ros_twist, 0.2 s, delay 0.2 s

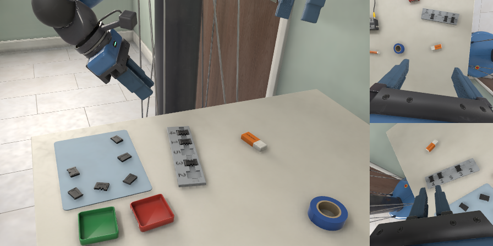R 417 -322 129, 17 64 -75, 90 -42 -15, 20. L 505 -45 280, 15 -28 -95, -95 23 -22, 94. Camera 1028 -538 465, -75 38 -54, 43 90 4

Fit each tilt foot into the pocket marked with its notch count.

right_twist: {linear: {x: 0.026, y: 0.022, z: 0.009}, angular: {x: 0.33, y: -0.38, z: 0.20}}
right_gripper: {position: 0.020}
left_twist: {linear: {x: 0.000, y: 0.000, z: 0.000}, angular: {x: 0.00, y: 0.00, z: 0.00}}
left_gripper: {position: 0.094}
